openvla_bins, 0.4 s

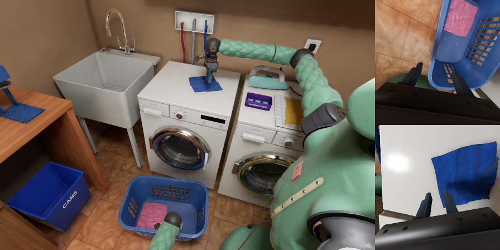R 134 -287 1216, -3 74 68, -22 -67 71, 29. L -68 580 1080, 0 59 81, 12 -80 59, 71. Camera 1549, 3 -74 -68

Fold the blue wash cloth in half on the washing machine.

128 135 135 128 128 128 67 128 128 128 128 128 128 165
